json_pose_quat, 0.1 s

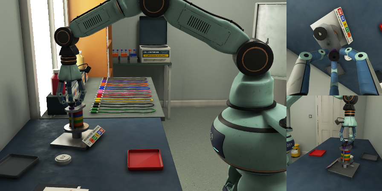R 635 -143 175, 0 -1 -100, -28 96 -1, 34, tips 0 -25 147, 22 12 147, -22 12 147. Base. Camera 416 1029 516, -5 -96 -26, -100 5 0
{"arm": {"position": [0.635, -0.143, 0.175], "rotation": [0.002, 0.143, -0.990, 0.004], "gripper": 0.034, "thumb": [0.000, -0.025, 0.147], "index": [0.022, 0.012, 0.147], "middle": [-0.022, 0.012, 0.147]}, "base": [0.000, 0.000, 0.000]}

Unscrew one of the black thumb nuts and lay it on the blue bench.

{"arm": {"position": [0.636, -0.142, 0.175], "rotation": [0.003, -0.105, -0.994, 0.004], "gripper": 0.036, "thumb": [0.000, -0.026, 0.147]}}
